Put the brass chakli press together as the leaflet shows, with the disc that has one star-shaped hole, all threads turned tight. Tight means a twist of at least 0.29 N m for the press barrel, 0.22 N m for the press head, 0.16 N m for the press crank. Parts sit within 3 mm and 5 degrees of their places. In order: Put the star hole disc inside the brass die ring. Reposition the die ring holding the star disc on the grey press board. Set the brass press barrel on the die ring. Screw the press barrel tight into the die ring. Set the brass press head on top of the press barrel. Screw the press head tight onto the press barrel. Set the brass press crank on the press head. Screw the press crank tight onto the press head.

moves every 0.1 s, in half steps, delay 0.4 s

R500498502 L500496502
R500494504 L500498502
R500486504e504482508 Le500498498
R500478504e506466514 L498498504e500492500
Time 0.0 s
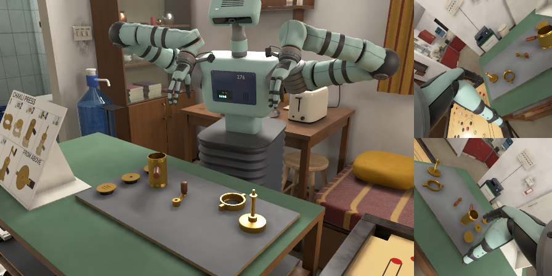C519 R477561527500600500456500410080t513490603i518589604m503590605e420511580 L549555489500600500544500590081t513510603i518411604m503411605e631532512

R500472506498500500500e508460514 L500498504e502486502
R500466506e508458514 L500500504e502486502
R500462504e508456514 Le502484502
R498462502e508456512 Le502484502
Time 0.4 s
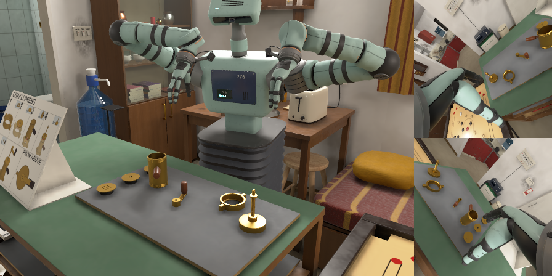C519 R477558527500600500456500410080t513490603i518589604m503590605e421507581 L549555489500600500544500590081t513510603i518411604m503411605e631531513

R498462500e508456512 Le502484502
R498466500e508458510 L500498502e502486502
R500470502500500500500e508464508 L500496504e502488502
R498474502e506470508 Le500490502
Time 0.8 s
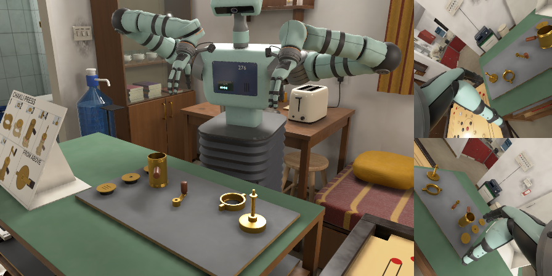C519 R478550528500600499456499410080t513490603i518589604m503590605e423497585 L549555489500600500544500590081t513510603i518411604m503411605e632527514

R498480502e504480506 Le500494500
R498488502e502486504
hold
R500496502500500500500
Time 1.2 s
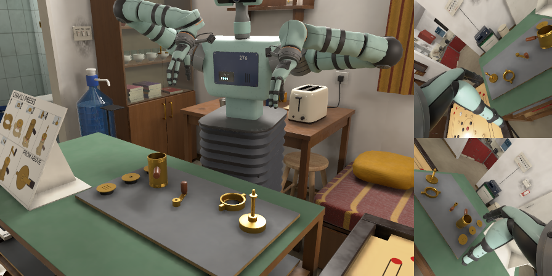C519 R478544527500600500456500410080t513490603i518589604m503590605e424488587 L549555489500600500544500590081t513510603i518411604m503411605e633524515

hold
hold
hold
R502498504500500498500
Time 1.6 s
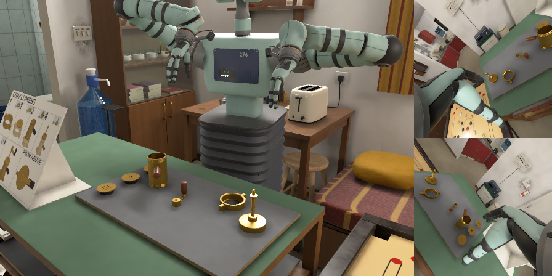C519 R477543527500600500456500410080t513490603i518589604m503590605e425486587 L549555489500600500544500590081t513510603i518411604m503411605e633523515

R506502506502502492500
R516506510506502482500e494510500
R526510513509504472500e490514500
R534512515511508462500e488518500
R544508519515512452500e484524500
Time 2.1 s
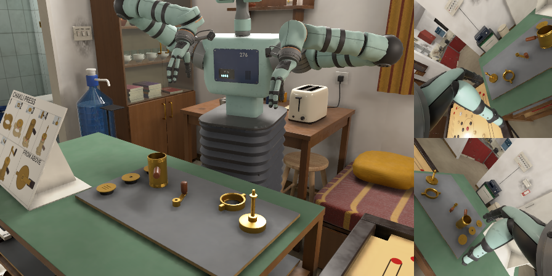C519 R478543527503600501455502411080t513490603i518589604m503590605e424487587 L549555489500600500544500590081t513510603i518411604m503411605e633523515

R555504523519516442500e482530500
R563494523523520431500e478536502
R569480523528526423500e476538505
R568462519534532413500e476546505
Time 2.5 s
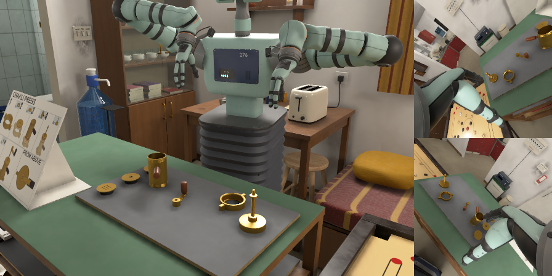C519 R489546531536593510453527416080t513490603i518589604m503590605e422491587 L549555489500600500544500590081t513510603i518411604m503411605e633523515

R564442511540538405500e474548509
R552422499548544399500e472550513
R534404483556550393500e472554515
R505392466562556389500e472560519
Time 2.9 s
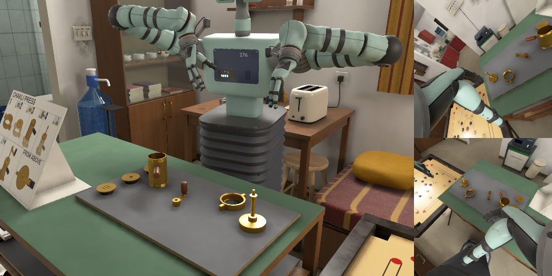C519 R504541535578560514463564432080t513490603i518589604m503590605e417498588 L549555489500600500544500590081t513510603i518411604m503411605e633523515

R471388449570560384500e472562523 L500496502
R435396433575560382500e475560527
R400414422579560378500e477562529
R368444417585560376500e477562535
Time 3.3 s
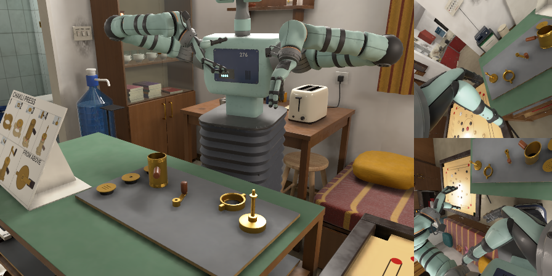C519 R512519530598485487511596473080t513490603i518589604m503590605e412509591 L549555489500600500544500590081t513510603i518411604m503411605e633523515

R344480419587558376500
R330518430585558378500
R329554448581558382500e487552536
R337576470578560390500e491550532
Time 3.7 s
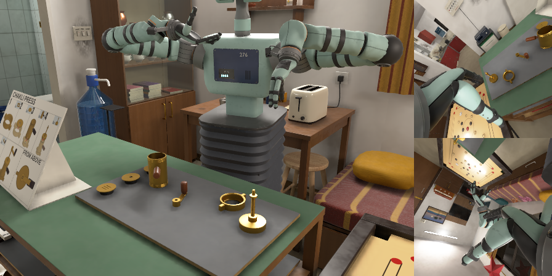C519 R490500511540445426582557503080t513490603i518589604m503590605e406520598 L549555489500600500544500590081t513510603i518411604m503411605e633523515

R354592491572558400500e493542532
R374602513568556411500e495534530
R397606532566552419500e497530528
R421606550564546429500e499526524
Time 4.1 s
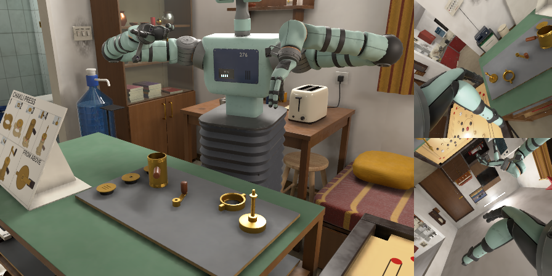C519 R451512498471501404593478472080t513490603i518589604m503590605e403530606 L549555489500600500544500590081t513510603i518411604m503411605e633523515

R443600561561542437500e499524524
R461590567557536443500e499520524
R475574569551530451500e500516520
R485558566547524459500e500514516
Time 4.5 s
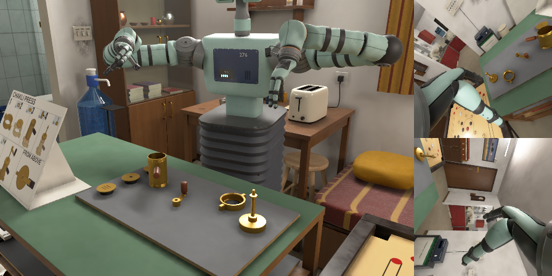C519 R427537504461566436551458425080t513490603i518589604m503590605e402537614 L549554489500600500544500590081t513510603i518411604m503411605e633523515

R493546562541518465500e500510514
R499536554533514471500e500508512
R501524544528512477500e500506508
R503516536522508484500e502506502
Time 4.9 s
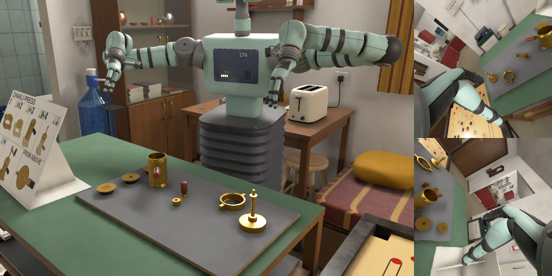C519 R421556520482595475518478404080t513490603i518589604m503590605e402541619 L549554489500600500544500590081t513510603i518411604m503411605e633523515

R503508524514504490500e500502504
R502502512508502496500e500502500
hold
R500496502
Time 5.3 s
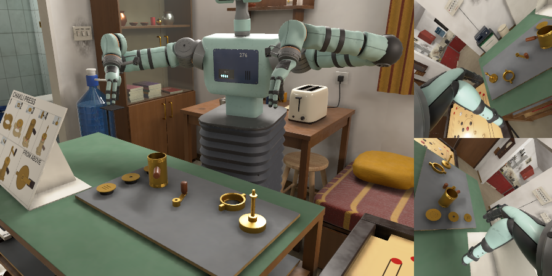C519 R422562530498600497507497400080t513490603i518589604m503590605e402542622 L549554489500600500544500590081t513510603i518411604m503411605e633523515

hold
hold
R502498502
hold
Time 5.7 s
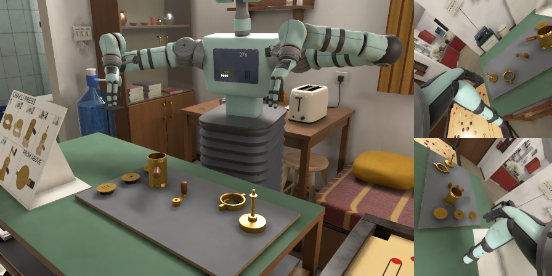C519 R422563532500600500506500400080t513490603i518589604m503590605e402542622 L549554489500600500544500590081t513510603i518411604m503411605e633523515

B501505498
B505514493
B509526487
B512537481
B515546477
B518552474
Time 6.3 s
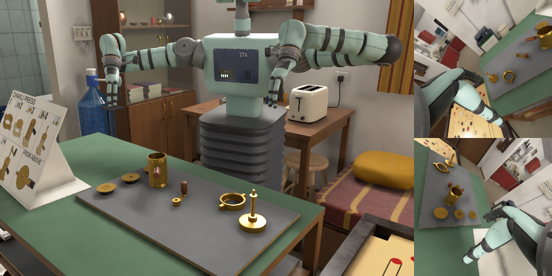C519 R422563532500600500506500400080t513490603i518589604m503590605e405542621 L549554488500600500545500589081t513510603i518411604m503411605e634523512

B520557471
B521559470
B521559470
B519556471
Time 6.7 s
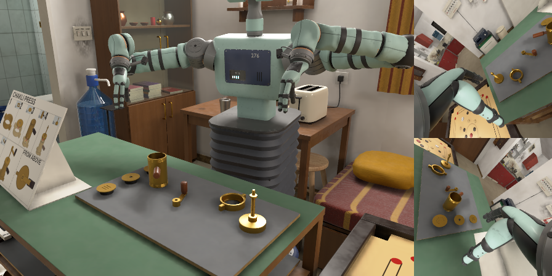C519 R433563524500600500499500400080t513490603i518589604m503590605e420542615 L556555472500600500551500586081t513510603i518411604m503411605e642523491

B517551474
B515544478
B512535483
B508524488
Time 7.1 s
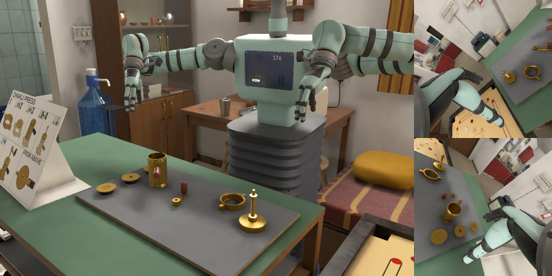C519 R444563514500600500490500401080t513490603i518589604m503590605e440542607 L562555450500600500559500581081t513510603i518411604m503411605e649523462

B504512494
hold
hold
hold
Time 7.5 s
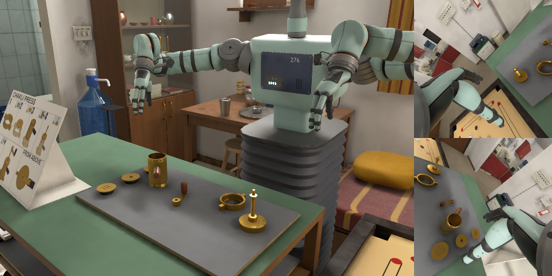C519 R451563506500600501484501401080t513490603i518589604m503590605e452542600 L565555437500600501563500578081t513510603i518411604m503411605e652523444

hold
hold
hold
hold
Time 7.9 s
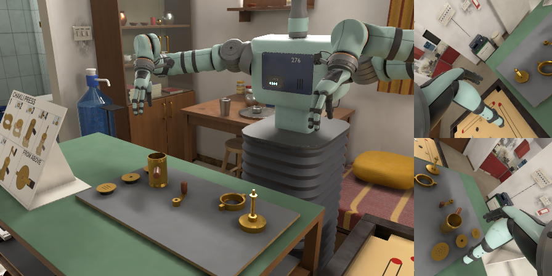C519 R450563508500600500484500401080t513490603i518589604m503590605e452542600 L564554438500600500563500577081t513510603i518411604m503411605e653523443

hold
hold
hold
Li501500500
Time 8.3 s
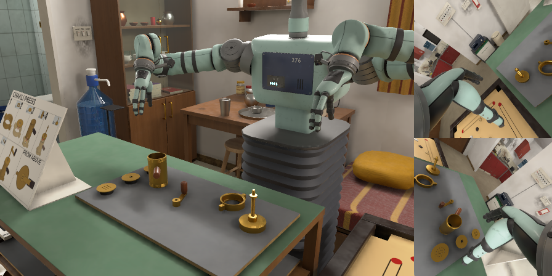C519 R451563507500600500484500401080t513490603i518589604m503590605e452542600 L565555436500600500563500577081t513510603i518411604m503411605e653523443

Lm501500500
Li502500500m502500500
hold
hold
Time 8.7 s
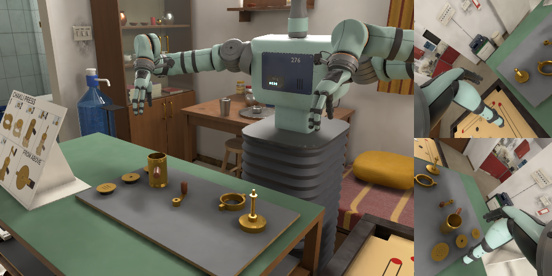C519 R451563507500600500484500401080t513490603i518589604m503590605e452542600 L565554437500600500563500577081t513510603i518411604m503411605e653523443

hold
hold
hold
hold
Ri501500500
Rm501500500
Ri502500500m502500500
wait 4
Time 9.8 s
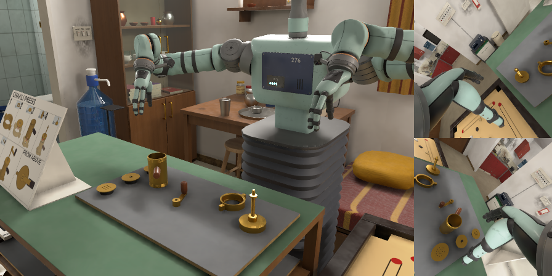C519 R451563507500600500484500401080t513490603i520589604m505590605e452542600 L565554437500600500563500577081t513510603i520411604m505411605e653523443

R500498500i500499501m500499500
R498508498500498500500t500506501i500492501m500494500
R494524494500496500500t500511501i500493501m500489500
R484546488498492500500t500508501i500496500m500495500
R476566481498488500500t500505500i500502499m500495500
R469584477498484502500t500502500i500503498m500497500
R467596473498482502500i501504498
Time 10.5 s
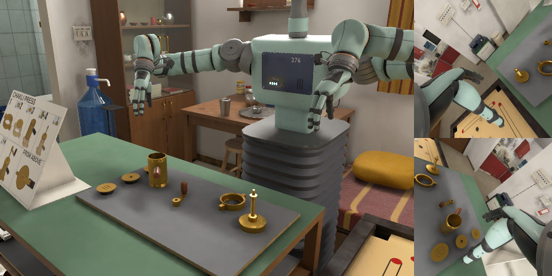C519 R450565506500600500485500401079t513493604i520583606m505586605e452544599 L565554437500600500563500577081t513510603i520411604m505411605e653523443

R469596473498484500500i501504498
R471592477498486502500i501504498
R478578482498488502500t500504500i500506498m500498500e519550470
R486560488498492502500t500515500i500501500m500493500e517540474
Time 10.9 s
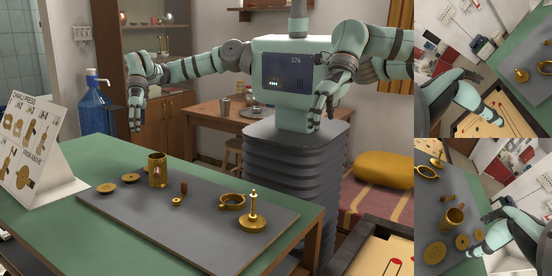C519 R444581502500600499495499400066t513500605i519579607m505579605e455557594 L565554437500600500563500577081t513510603i520411604m505411605e653523443

R494536494t500499500i500503498m501500500
R498518498t500496500m500502500
hold
R502498502
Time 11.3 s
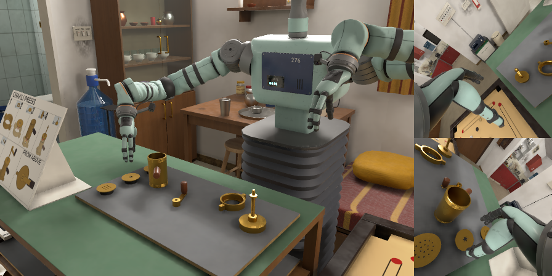C519 R438601496501600498506498400064t513502605i520580607m505578605e459567588 L565555437500600500563500577081t513510603i520411604m505411605e653523443

Ri500503498
Ri500503498
Rt500511501i500502500m500494500
Rt501525499i500495501m500488499
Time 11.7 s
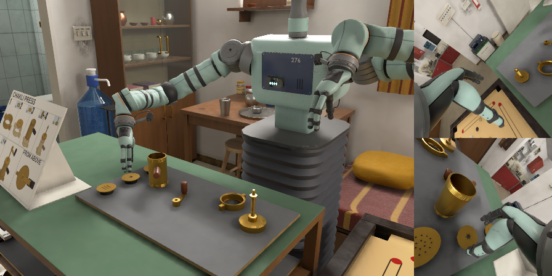C519 R437605496500600498506498400064t513502605i520579607m505578605e459569587 L565554437500600500563500577081t513510603i520411604m505411605e653523443

R502496502t502535494i499488501m500483497
R502494502t500490499i500503498m500506500
R502494502m500511501
Ri501508497
Rt499490499i501501499m500504500
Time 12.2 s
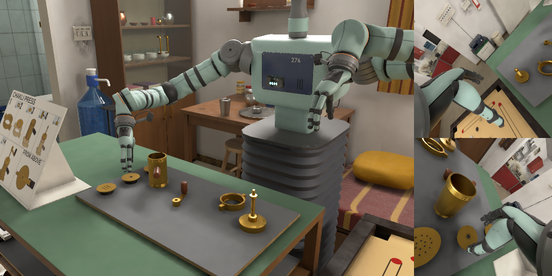C519 R437605496500600498506498400036t514522604i519575608m505567604e459568588 L565554437500600500563500577081t513510603i520411604m505411605e653523443

Rt500496500i500498500
R502500502t500498500i500498500
R502504502
R502512500
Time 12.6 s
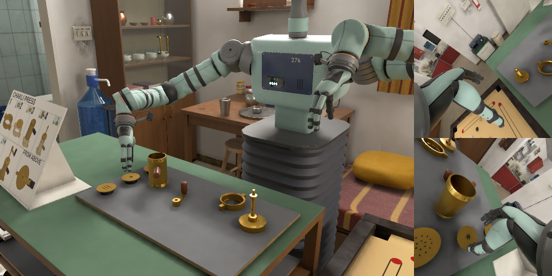C519 R437604496500600498506498400063t513503605i520580605m505577605e459568588 L565554437500600500563500577081t513510603i520411604m505411605e653523443

R500522500
R500528500
R500530500
R502526500500498500500
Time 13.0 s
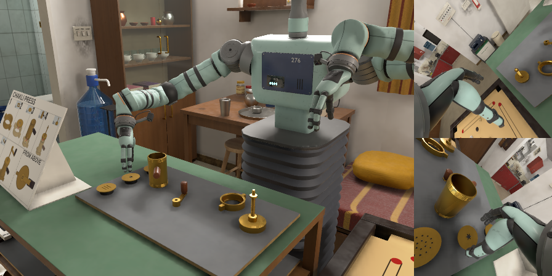C519 R438606496500600498506498400065t513500605i520578605m505578605e460569587 L565554437500600500563500577081t513510603i520411604m505411605e653523443

R502522502
R502514502500500500500
R500508502
R500504500
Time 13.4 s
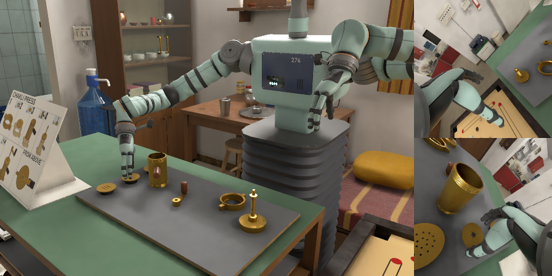C519 R437612495500600498507498400065t513500605i520578605m505578605e461572586 L565554437500600500563500577081t513510603i520411604m505411605e653523443

hold
R502496502
hold
hold
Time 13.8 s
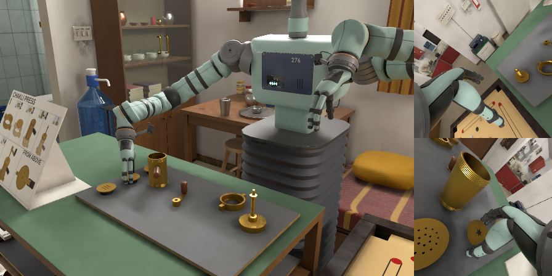C519 R437616495500600498507498400065t513500605i520578605m505578605e462573586 L565554437500600500563500577081t513510603i520411604m505411605e653523443

Rt500504500i500495500m500495500
Rt500510500
Rt500504500i500495500m500495500
Rt500504500i500495500m500495500
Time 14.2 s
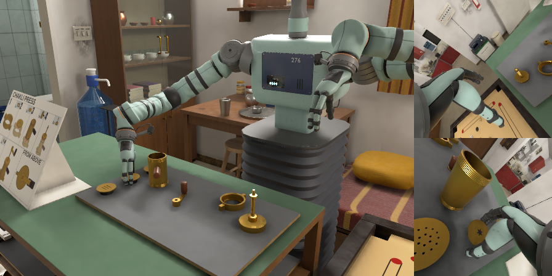C519 R437616495500600498507498400064t513500605i520578605m505578605e462573586 L565554437500600500563500577081t513510603i520411604m505411605e653523443

Rt500500499i500499500m500499500
Rt500501500i500499500
Rt500503500i500499500m500499500
Ri500498500
hold
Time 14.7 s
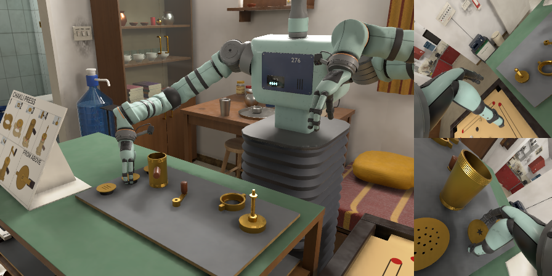C519 R437616495500600498507498400052t513506605i520572605m505571605e462573586 L565554437500600500563500577081t513510603i520411604m505411605e653523443

hold
R500490500
R498482498
R494472492
